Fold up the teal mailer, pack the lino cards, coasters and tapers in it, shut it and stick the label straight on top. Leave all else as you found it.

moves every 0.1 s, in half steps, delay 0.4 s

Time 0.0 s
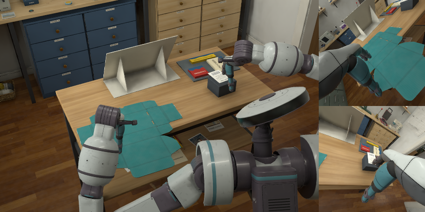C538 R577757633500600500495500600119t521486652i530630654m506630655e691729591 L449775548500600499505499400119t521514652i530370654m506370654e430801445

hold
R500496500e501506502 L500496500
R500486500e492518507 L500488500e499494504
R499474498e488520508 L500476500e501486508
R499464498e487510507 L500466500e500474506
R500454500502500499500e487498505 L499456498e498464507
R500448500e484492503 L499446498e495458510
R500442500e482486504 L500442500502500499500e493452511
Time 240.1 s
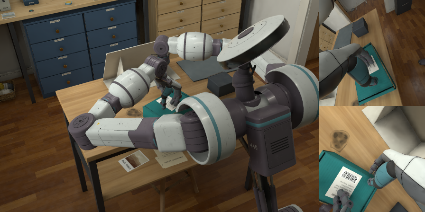C538 R503789656547574451449567554017t521538654i530576655m506576655e604727647 L504783617484597483429477433053t522479653i530405655m506406655e420744526

R540432541t497481502i500511500m500510500 L438442437m500503500
R549442544i500507500m500507500 L433450437
R557452548 L428464434e468464409
R564454550 L423474432e470464398
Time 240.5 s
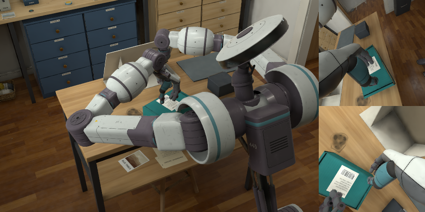C538 R505777661546574452449567554026t524539652i530585655m506586655e607719649 L499769613484597483429476434054t522479653i530405655m506404655e416736522

R565456547 L422480430e475468394
R561460542 L429482432
R539476527 L455490456
R512490511 L482498485
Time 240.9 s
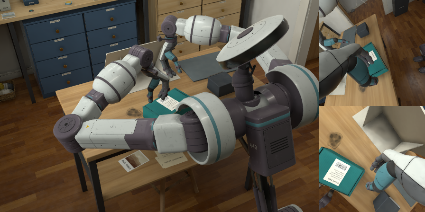C538 R516765671546575452449567554051t522523653i530594655m506594655e616713650 L485759599484597483429476434053t522479653i530405655m506406655e409729502

hold
hold
hold
hold
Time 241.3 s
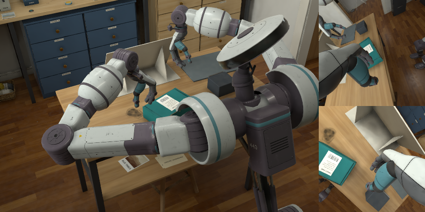C538 R527757678546575452449566554051t522522653i530594655m506594655e621711650 L473756587484597483429477434053t522479653i530405655m506406655e407725488

R501498497 L501498497
R501498497
L500500500
hold
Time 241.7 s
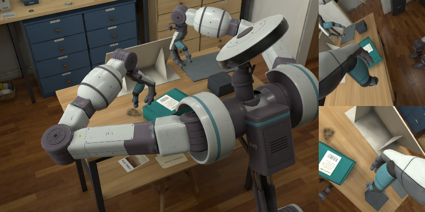C538 R526758678546574452449567554051t522522653i530594655m506594655e621711650 L473756588484597482429476434053t522479653i530405655m506406655e407725488

hold
hold
hold
hold
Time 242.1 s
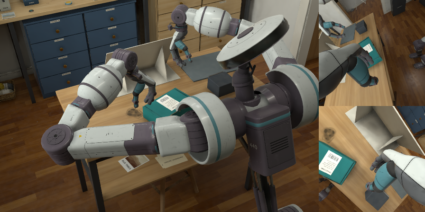C538 R526758678546574452449567554051t522522653i530594655m506594655e621711650 L473756587484597482429476434053t522479653i530405655m506406655e407725488

hold
hold
hold
hold
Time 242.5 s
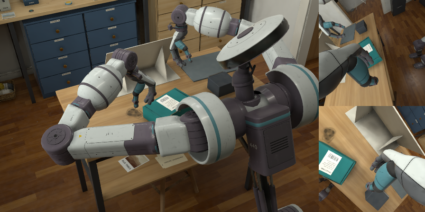C538 R526758678546574452449567554051t522522653i530594655m506594655e621711650 L473756587484597482429476434053t522479653i530405655m506406655e407725488

hold
hold
hold
hold
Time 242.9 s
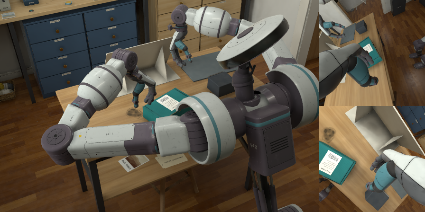C538 R526758678546574452449567554051t522522653i530594655m506594655e621711650 L473756587484597482429476434053t522479653i530405655m506406655e407725488

done
